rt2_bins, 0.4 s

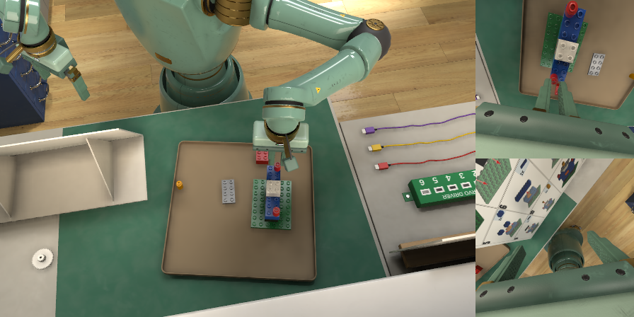R 475 -5 218, 0 0 -100, 0 -100 0, 110. L 359 491 132, 0 0 -100, 45 -89 0, 14. Base. Camera 790 671 978, -40 -27 -88, -52 86 -2

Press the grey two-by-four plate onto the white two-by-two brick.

0 128 128 128 128 128 128 0 153 98 122 127 127 136 188 128 128 128
